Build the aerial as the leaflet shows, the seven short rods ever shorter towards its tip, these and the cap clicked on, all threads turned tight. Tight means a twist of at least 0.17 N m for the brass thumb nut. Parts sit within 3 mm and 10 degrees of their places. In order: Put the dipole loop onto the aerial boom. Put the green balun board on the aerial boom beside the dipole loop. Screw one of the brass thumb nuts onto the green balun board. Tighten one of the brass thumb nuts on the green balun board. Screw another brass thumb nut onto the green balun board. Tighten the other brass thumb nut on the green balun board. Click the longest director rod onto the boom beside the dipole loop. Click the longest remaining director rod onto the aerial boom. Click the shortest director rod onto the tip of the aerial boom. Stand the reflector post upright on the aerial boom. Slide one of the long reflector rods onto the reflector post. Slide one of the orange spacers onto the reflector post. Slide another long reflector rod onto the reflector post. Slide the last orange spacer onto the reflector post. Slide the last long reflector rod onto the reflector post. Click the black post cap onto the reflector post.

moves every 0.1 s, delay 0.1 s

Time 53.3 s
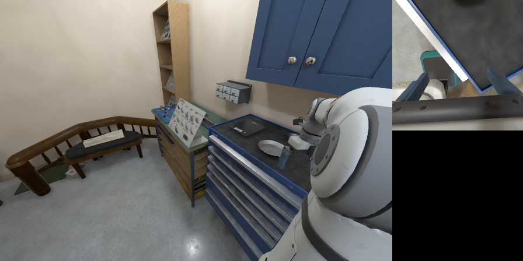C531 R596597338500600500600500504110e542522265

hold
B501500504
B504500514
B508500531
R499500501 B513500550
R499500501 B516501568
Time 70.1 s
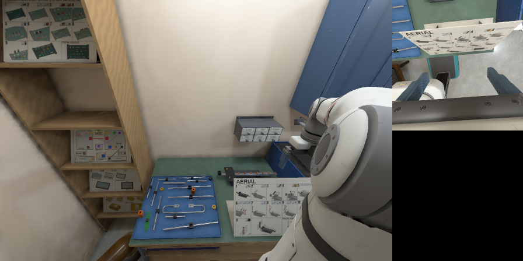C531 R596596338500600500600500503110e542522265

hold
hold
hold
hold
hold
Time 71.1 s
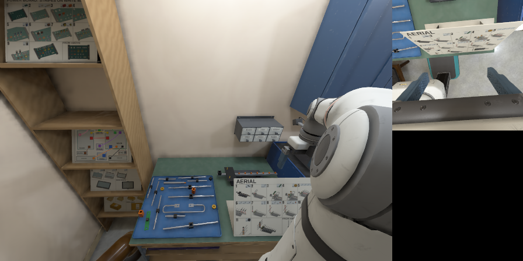C531 R593598338500600500600500503110e540522263

R443520501
R437522502
R436522502
R436522502
R435522501
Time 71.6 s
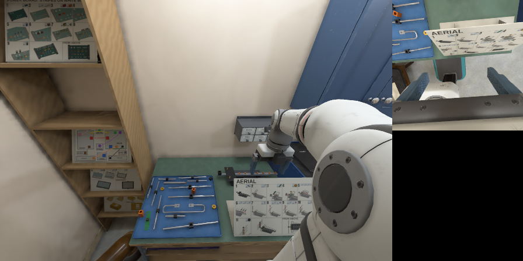C531 R564608338501600500600499504110e536522254

R435522502
R435523502
R436523502
R435523502
R435523502
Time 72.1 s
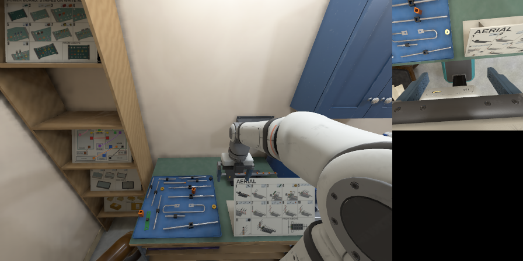C531 R532620339501600500600499504110e537522256

R435523502
R436523502
R436522502
R437522502
R440521502
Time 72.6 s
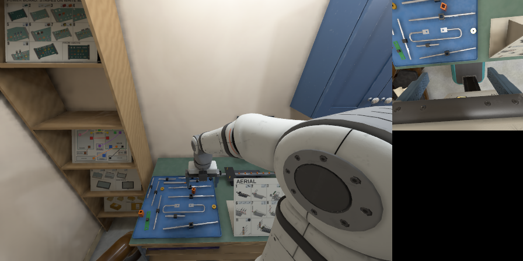C531 R500631339501600500600499504110e531523270

R453517502
R468511501
R484505501
R494502501
hold
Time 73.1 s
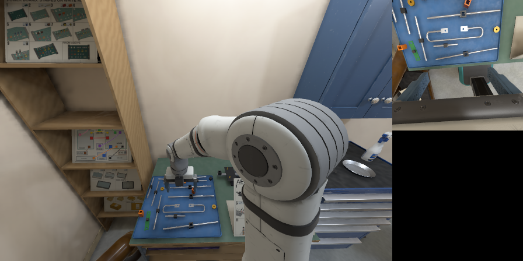C531 R482637340501600500600499504110e524525277

R500500500
hold
R500497500500502501460
R500492501500505500460
R500501503500514500460
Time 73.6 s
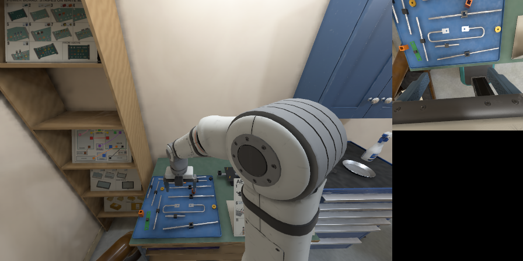C531 R482636340500600500600500501100e525525277

R499523506500526500460
R499545509500537500460
R499554510500542500460
R500556509500544500460
R500556509500545500460
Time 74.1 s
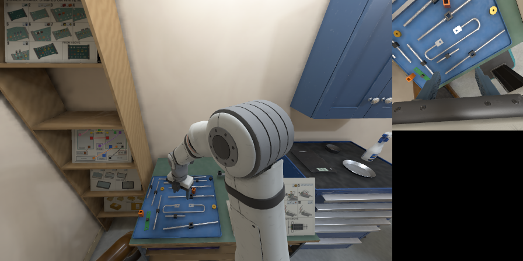C531 R482653343500600500586500450060e519528287

R500556510500545500460
R500555510500544500467
R500554509501543500500
R499552508501540500500
R499545506501532500500
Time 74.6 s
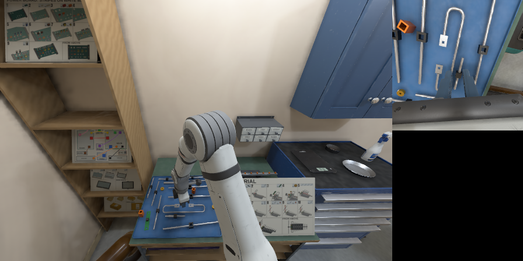C531 R481684349501600500521500402013e504544312

R500534503500519501500
R500520501501508501500
R501508500
R500501500
hold
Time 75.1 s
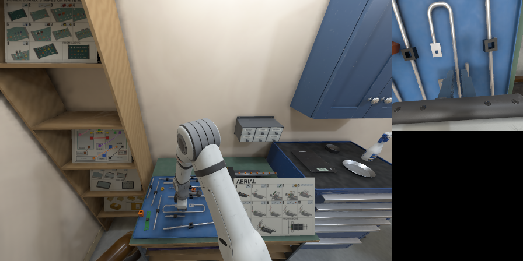C531 R481694349500600500503500400013e501551318

hold
R499508501
R499516501
R499520501
R499517501
R500514500500499500500
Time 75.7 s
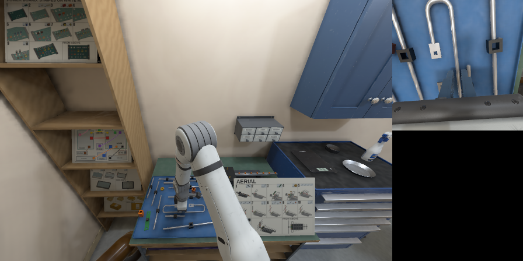C531 R481699350500600500503500400013e499554321

R500512500
R500508500
hold
hold
hold
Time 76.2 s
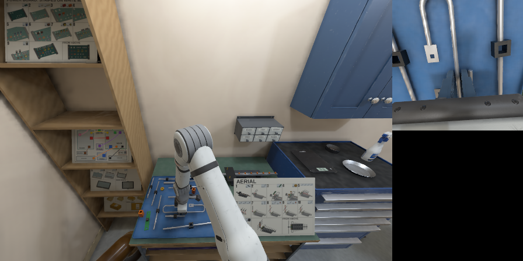C531 R481704350500600500504500400013e497558324

hold
R500500500500500500487
hold
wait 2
R500497500
R501486500
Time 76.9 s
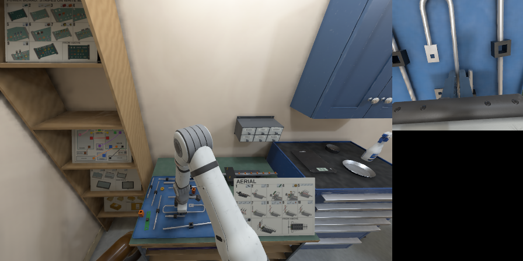C531 R481704350500600500504500400006e497558324

R503473502500499500500
R511464509500494500500
R520463519500489500500
R533471532500482500500
R542481540500476499500
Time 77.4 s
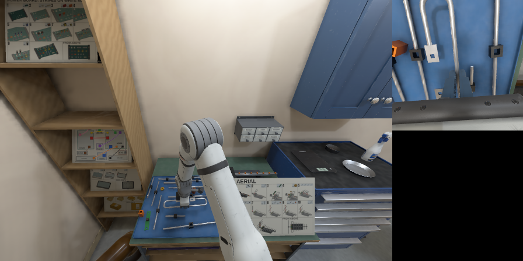C531 R486690355499600500515500401006e508548319

R548487545500473499500
R549488546500473499500
R549488546500473500500
R549488546500472500500
R549488546501472500500
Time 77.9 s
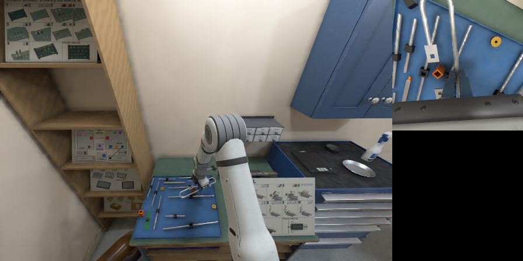C531 R510683378499600500557500418006e524550326

R549488544501472499500
R551490541501473499500
R553491539500473499500
R556492535500472500500
R557492531501472500500
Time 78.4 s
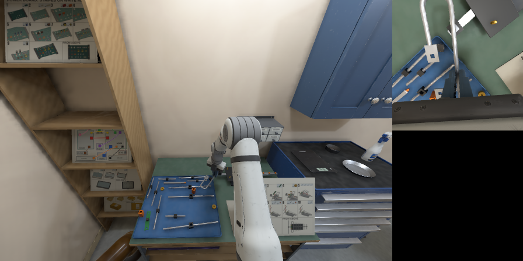C531 R535677400500600499589500454006e538556333

R559494527501472500500
R560497523501473499500
R552505518500477499500
R540513512500483500500
R523520507500490500500
